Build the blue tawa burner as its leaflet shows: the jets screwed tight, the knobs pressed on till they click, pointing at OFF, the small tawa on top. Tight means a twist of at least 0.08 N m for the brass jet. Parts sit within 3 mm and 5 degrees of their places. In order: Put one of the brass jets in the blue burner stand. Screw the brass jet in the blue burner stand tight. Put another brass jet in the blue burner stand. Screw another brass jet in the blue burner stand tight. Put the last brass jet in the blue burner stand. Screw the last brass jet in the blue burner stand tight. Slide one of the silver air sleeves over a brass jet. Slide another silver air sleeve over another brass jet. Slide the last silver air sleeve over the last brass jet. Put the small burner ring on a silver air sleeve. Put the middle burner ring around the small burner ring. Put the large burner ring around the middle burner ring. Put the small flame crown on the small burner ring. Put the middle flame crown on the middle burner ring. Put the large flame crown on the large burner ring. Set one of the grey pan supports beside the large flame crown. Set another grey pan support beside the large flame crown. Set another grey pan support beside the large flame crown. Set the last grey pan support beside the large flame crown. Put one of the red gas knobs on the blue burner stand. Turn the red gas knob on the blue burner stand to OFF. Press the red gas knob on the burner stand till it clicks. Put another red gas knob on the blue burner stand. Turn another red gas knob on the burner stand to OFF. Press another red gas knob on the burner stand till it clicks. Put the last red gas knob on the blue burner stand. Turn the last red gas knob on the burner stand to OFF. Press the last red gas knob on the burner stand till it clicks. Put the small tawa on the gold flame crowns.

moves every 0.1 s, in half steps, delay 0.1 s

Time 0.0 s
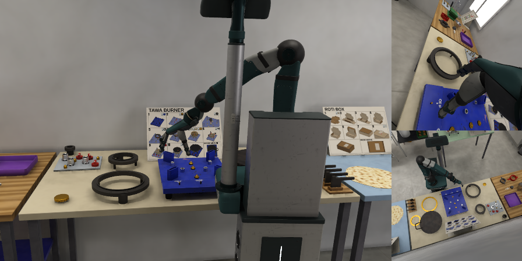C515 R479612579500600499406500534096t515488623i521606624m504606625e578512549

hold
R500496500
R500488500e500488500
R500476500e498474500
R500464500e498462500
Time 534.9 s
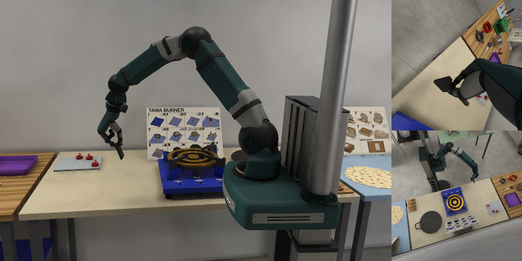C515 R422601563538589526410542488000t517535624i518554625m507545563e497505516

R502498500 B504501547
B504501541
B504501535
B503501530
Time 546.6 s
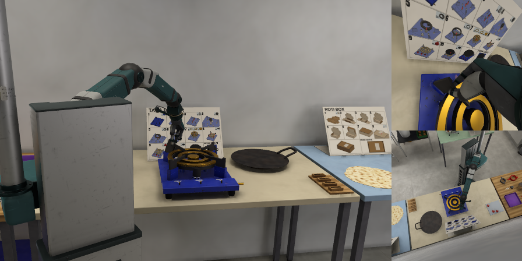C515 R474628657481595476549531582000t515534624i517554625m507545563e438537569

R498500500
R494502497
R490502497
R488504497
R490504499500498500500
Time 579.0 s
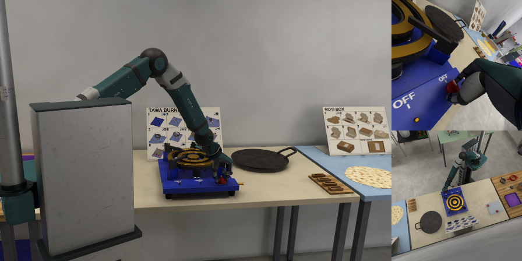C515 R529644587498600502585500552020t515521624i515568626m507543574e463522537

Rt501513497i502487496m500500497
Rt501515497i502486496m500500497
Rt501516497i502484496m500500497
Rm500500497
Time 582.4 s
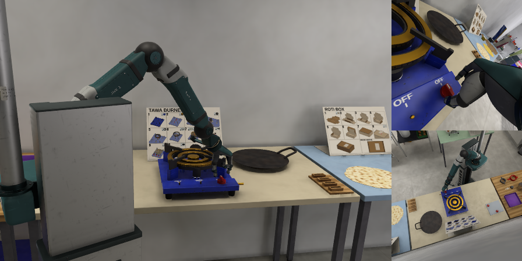C515 R529637586500600500583500556034t515513624i515580625m506544574e460517536

R500536500498498498500
R502538500
R502526500
R498514498500500500500
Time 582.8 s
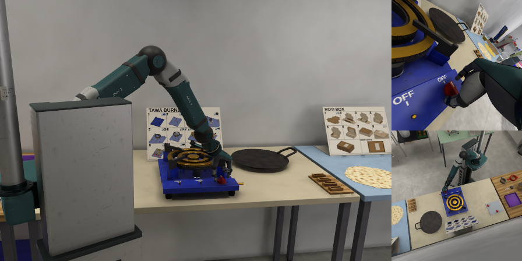C515 R530642587501600499583500557034t515513624i515580625m506544574e462520537

hold
hold
R500500500
Rt500505500i500495500
hold
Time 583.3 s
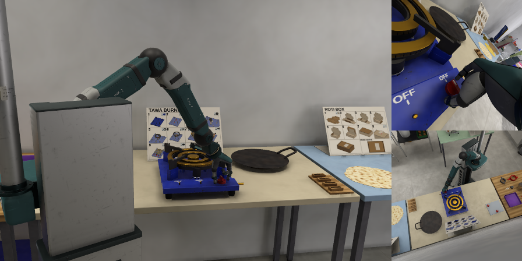C515 R529644586501600499583500556033t515514624i515579625m506544574e463521537

hold
Rt500504500i500496500
Ri500496500
Rt500504500i500496500
Rt500504500i500496500
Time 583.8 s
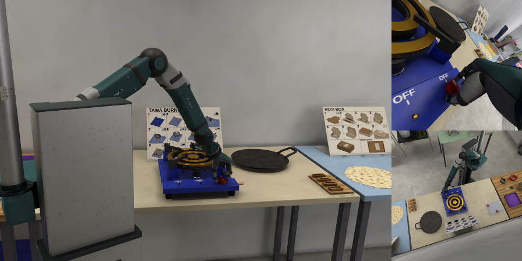C515 R529644586501600499583500556024t515519624i516573625m506544574e463521537

Rt500504500
Rt500504500i500496500
Rt500499500
Rt500502500i500499500
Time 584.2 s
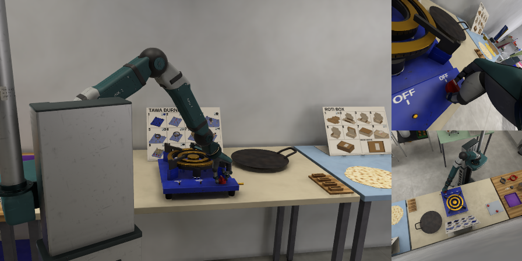C515 R529644586501600499583500556020t515522624i516570625m506544574e463521537

Rt500508499i500494499m501500498
Rt501514497i501489497m501500497
Rt501514497i501487497m500500497
Rt501515496i501486496m500500497
Rm500500497
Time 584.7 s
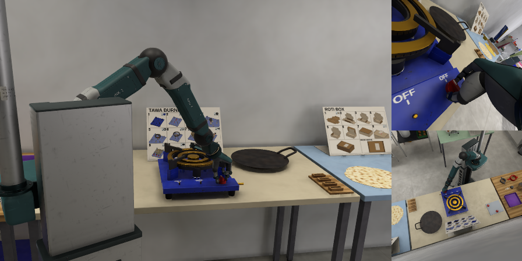C515 R529644586501600499583500556017t515524624i515569625m506544571e463521537

R502500500506510503500i502486497m500500497
R502500498511518507500m500500497
R502500498508514505500
Rm500500497
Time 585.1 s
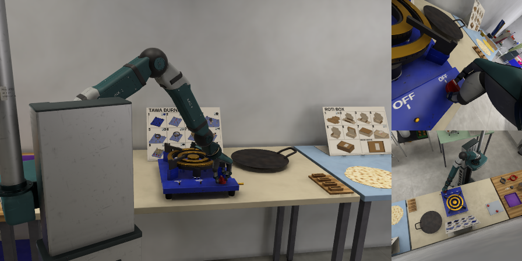C515 R529644586498600504587500550017t515524624i515569625m506544567e463522537

R500500500
R500500500500500500500m500500497
Rt501511498i501490498
Rt500504499i500496499m500500501
Rt500499500i500501500
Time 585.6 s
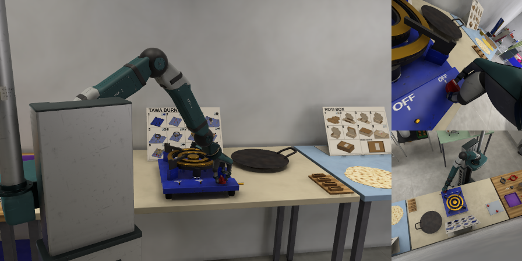C515 R529644586498600505587500549017t515524624i515569625m506544564e463522537

Rt500497500i500503500
Rt500495500i500505500
Rt500490500i500511500m500500504
Rt500492500i500508500m500500506
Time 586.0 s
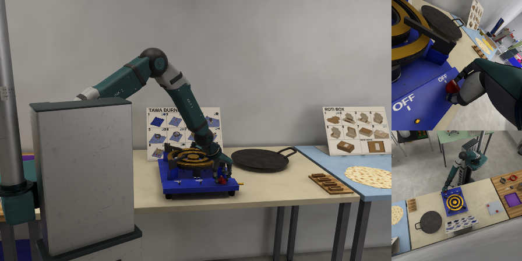C515 R530644586498600505587500549027t515518624i515575625m506544566e463522537

Rm500500506
Rm500500505
hold
R500496500
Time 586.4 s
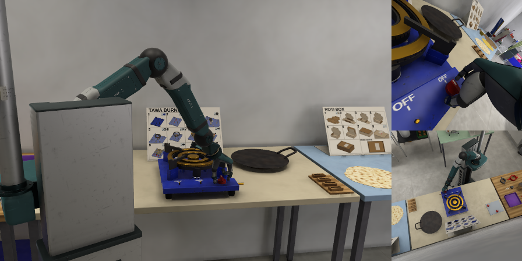C515 R530644586498600505587500549034t515513624i515580625m506544573e463522537

R500480500498496498500
R498466500494490497500
R498464502494490497500
R500472502494492497500
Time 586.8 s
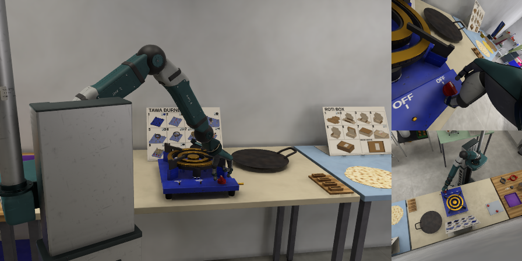C515 R529638586499600502585500553034t515513624i515580625m506544574e461518536

R500484500
hold
hold
hold
R489498493498500504500
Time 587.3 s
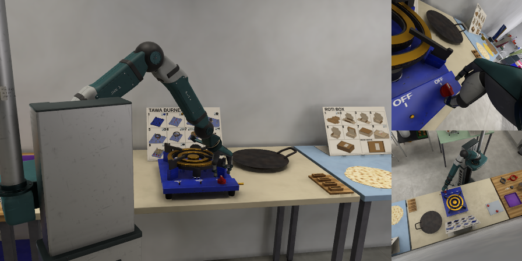C515 R529636586500600500583500555034t515513624i515580625m506544574e460517535

R475496485493500509500
R468496482491498511500
R472496483493498511500
R483498490495500508500
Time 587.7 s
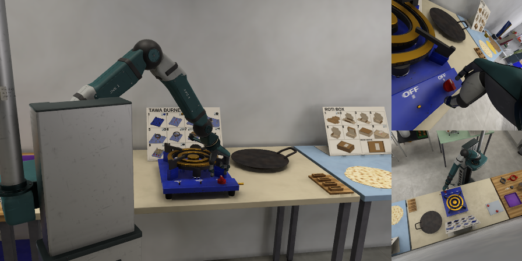C515 R524636583494600496583508556034t515513624i515580625m506544574e458514534

hold
hold
R500500500
hold
R500504500
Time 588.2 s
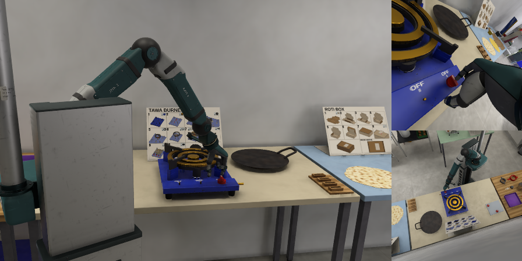C515 R523636582491599494583510555034t515513624i515580625m506544574e458514534

R500506500
R500508500
R500508500
R500508500
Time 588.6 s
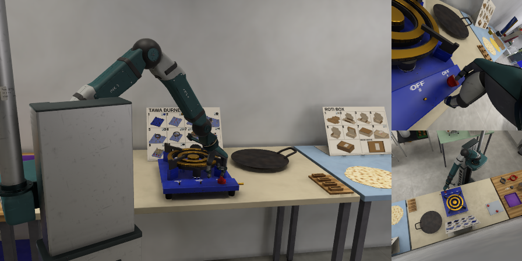C515 R523637582491599494583510555034t515513624i515580625m506544574e458514535

R500510500
R500512500i500501500
R498514498
R498516498i500503500
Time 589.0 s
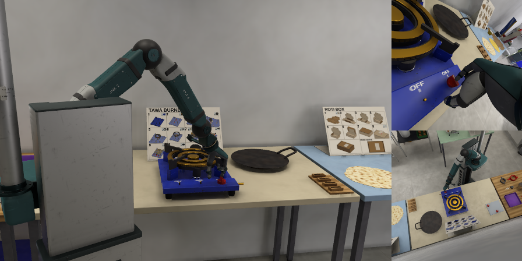C515 R523638582492600495583509555033t515513624i515578625m506544574e459515535

R500500500500500502500
Ri500504501
hold
R498502498i500501500
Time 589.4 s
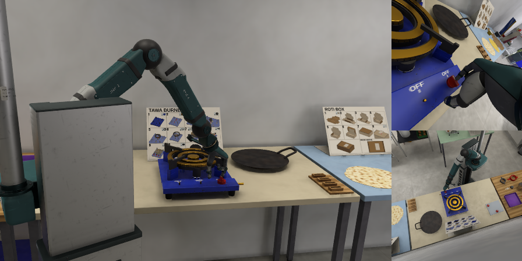C515 R523638583492600495583509555034t515513624i515580625m506544574e458515535

hold
hold
R498458498498500502500
R492414499
R473402511500494500500i500499500
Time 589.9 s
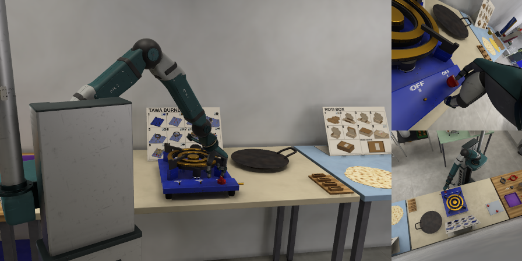C515 R523632582491599495583510555035t515513624i515581625m506544574e454510532

R449422525500490500500
R428456539500486500500
R411482545500482500500
R402494548500480498500
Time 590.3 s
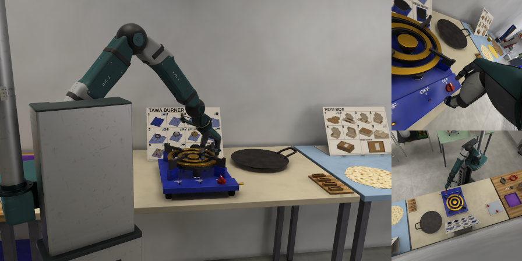C515 R511618588493600494578509562034t515513624i515580625m506544574e443501531

R402498550502478498500
R402502550502478500500
R400502552502478500500
R398500551502478500500
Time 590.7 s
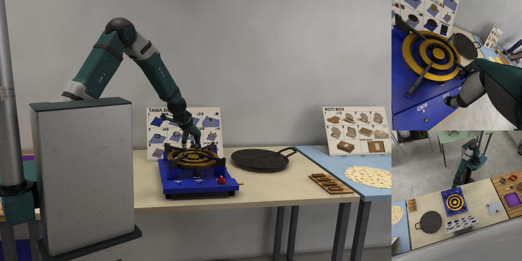C515 R490618598495600494567508574034t515513624i515580625m506544574e435498533

R400498552502478500500
R400500552502476500500
R400502552502476500500
R398500551502476500500
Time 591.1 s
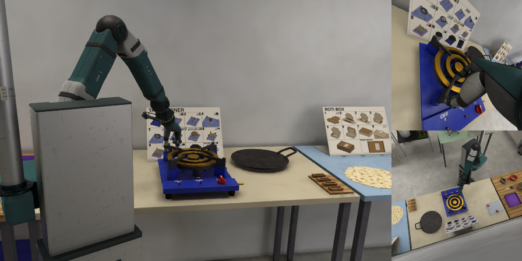C515 R470618608497600494553506584034t515513624i515580625m506544574e427497537

R398500549502476500500
R398500549502476500500
R398500549502476500500
R398498551504476500500
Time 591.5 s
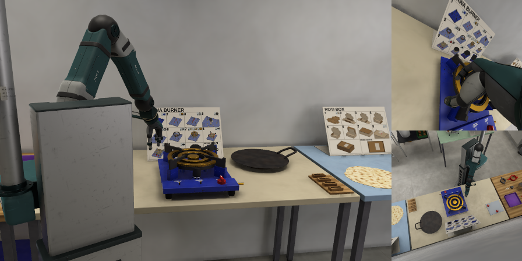C515 R452618617498600495539505592034t515513624i515580625m506544574e422497539

R396500551504478500500
R398500549502478500500
R398500549502478500500
R396500549502478500500
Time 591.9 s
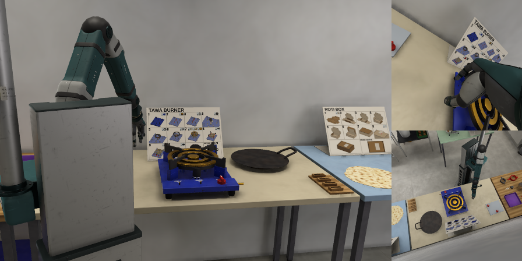C515 R429618629500600496521504598034t515513624i515580625m506544574e413499545

R396500547502478500500
R398500547502480500500
R400500548504480500500
R398500547504482500500
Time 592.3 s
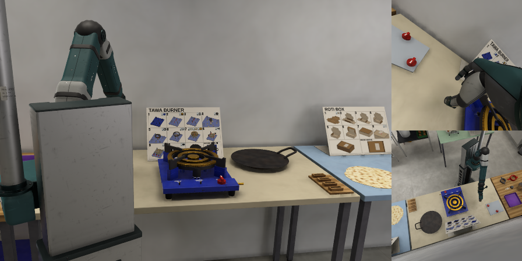C515 R408618640500600497505503600034t515513624i515580625m506544574e406502551

R399502546502482502500
R401506546502482500500
R405518544504484500500
R424546534502488500500
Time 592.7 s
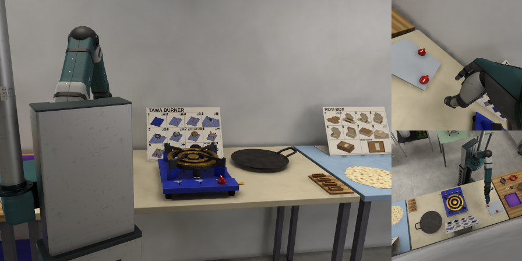C515 R390618649500600499493501600034t515513624i515580625m506544574e400506555

R445576524502492500500
R470592513502496500500
R489594505
R498580500
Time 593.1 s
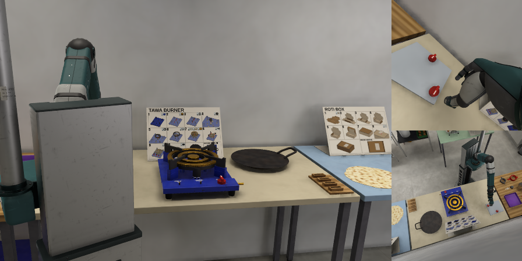C515 R378635655500600499485501599034t515513624i515580625m506544574e394520567

R500558498
R500532498
hold
hold
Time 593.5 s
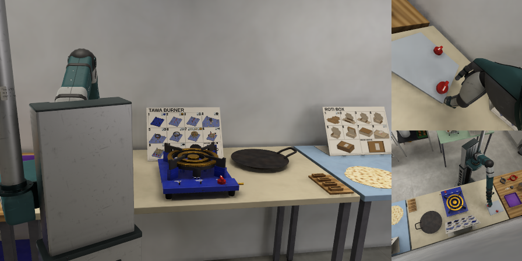C515 R378646654500600500486500599034t515513624i515580625m506544574e394525570

hold
R491526507500498500500
R481550512
R485552508500498500500
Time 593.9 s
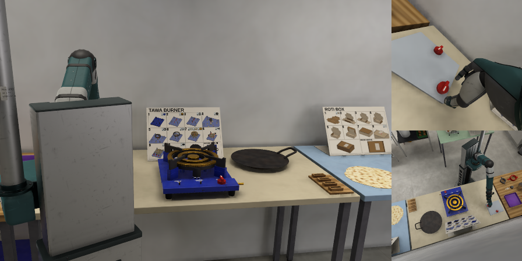C515 R377647655500600500485500599034t515513624i515580625m506544574e393527571

R494538503
R498518498
hold
R500500500
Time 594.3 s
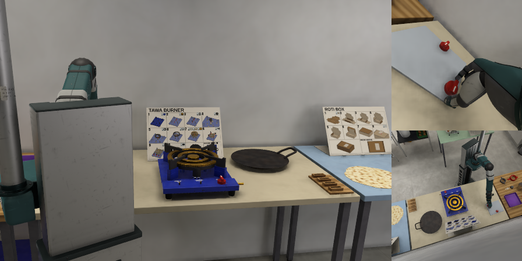C515 R375656656500600500484500599034t515513624i515580625m506544574e392534575

hold
Rt501505500i500495500
hold
Ri500495500
Rt500504500i500496500
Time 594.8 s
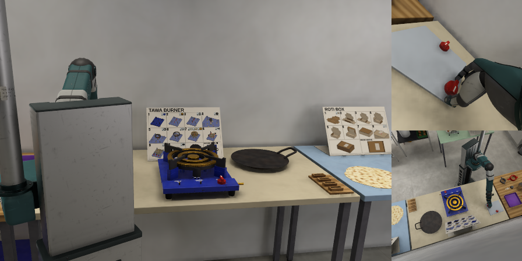C515 R375656656500600500484500599029t515516624i515577625m506544574e392534575

Ri500496500
Rt500504500i500496500
Rt500504500i500496500
Rt500504500i500496500
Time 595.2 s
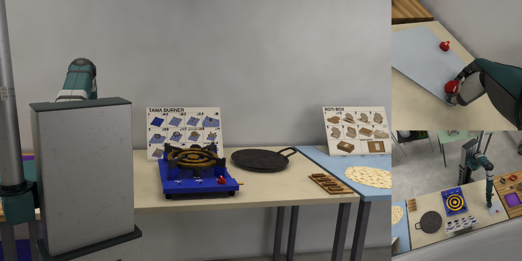C515 R375656656500600500484500599023t515520624i515572625m506544574e392534575

Rt500504500i500496500
Rt500502500i500498500
Rt500507499i501493499m500500498
Rt501512497i502488497m500500497
Rt501514497i502487497m500500497
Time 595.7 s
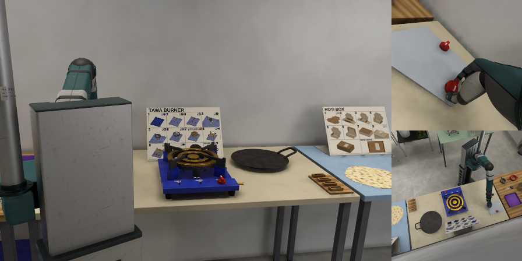C515 R375656656500600500484500599018t515523624i516569625m507544572e392534575

Rt501515497i501485496m500500497
Rm500500497
Rm500500497
Rm500500497
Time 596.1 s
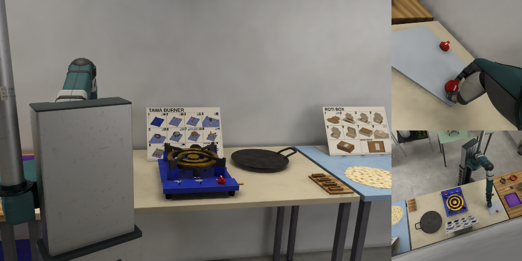C515 R375656656500600500484500599017t515524624i515568625m507544569e392534575

R500492500
R500456500m500500497
R500414500
R500392500m500500497
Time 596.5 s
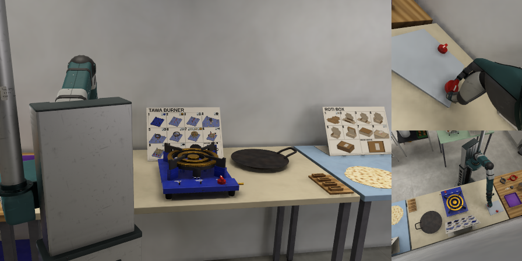C515 R375649656500600500484500599017t515524624i515568625m507544565e392531573

R500390498
R504394496
R515396492500502500500m500501499
R541416478500506500500
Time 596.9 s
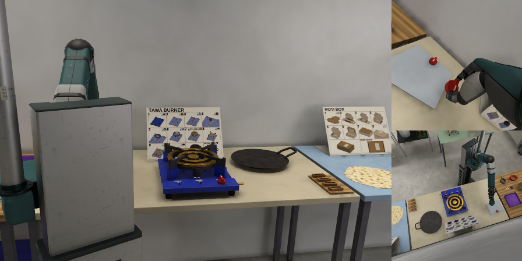C515 R376626655500600501484499599017t515524624i515568625m507544563e394516564

R566442465498512500500
R585472455498516500500
R594492452500516500500
R596500450500518500500
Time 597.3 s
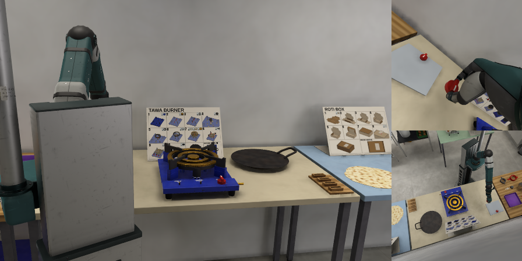C515 R390616647500600501493499600018t515524624i515568625m507545563e400505554

R598500448498518500500
R600500448498520500500
R600500448498520500500
R602500449500520500500
